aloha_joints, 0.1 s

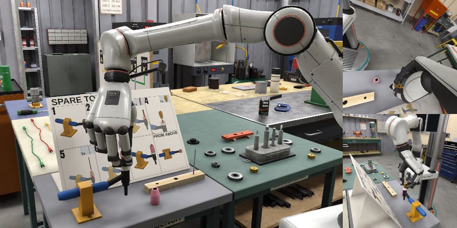R joints -51 36 65 -10 102 -137, 401 516 140, 24 -12 -96, -86 43 -27, 11, tips 22 48 177, 34 79 178, 9 83 178, -14 57 93, -30 56 84. Torso joints 462. Base. Camera -367 675 459, 91 -34 -25, -35 -94 1
[-0.897, 0.623, 1.136, -0.182, 1.776, -2.383, 0.08, 0.022, 0.048, 0.177, 0.034, 0.079, 0.178, 0.009, 0.083, 0.178, -0.014, 0.057, 0.093, -0.030, 0.056, 0.084, 0.462, 0.000, 0.000, 0.000]

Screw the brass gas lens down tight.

[-0.880, 0.533, 1.275, -0.050, 1.520, -1.952, 0.00, 0.023, 0.065, 0.172, 0.032, 0.071, 0.175, 0.009, 0.074, 0.174, -0.014, 0.057, 0.090, -0.029, 0.057, 0.080, 0.462, 0.000, 0.000, 0.000]
